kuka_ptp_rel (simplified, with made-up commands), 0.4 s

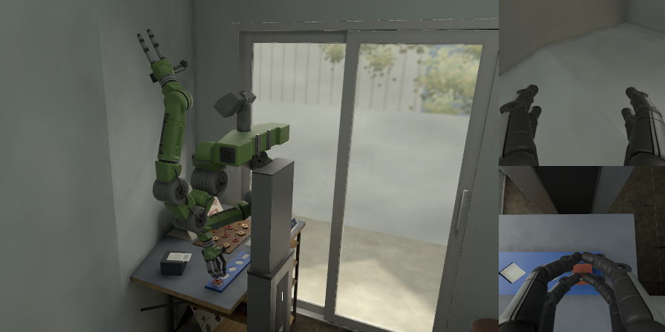R joints -57 -55 86 52 58 -117 4, 133 33 71, -39 -1 -92, -3 100 0, 0, tips 18 -7 146, 18 6 146, -18 9 147, -18 -9 147. L joints 85 47 86 63 -99 51 -135, 262 288 1102, 66 -31 68, 26 -76 -60, 126, tips 18 74 147, 18 -74 147, -18 -74 147, -18 74 147. Torso joints 816. Base. Camera -722 1450 1099, 43 -86 -28, -89 -45 2

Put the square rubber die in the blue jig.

R: PTP_REL {A1 0.21, A2 0.97, A3 -1.38, A4 -0.49, A5 -0.70, A6 1.46, A7 -0.58}
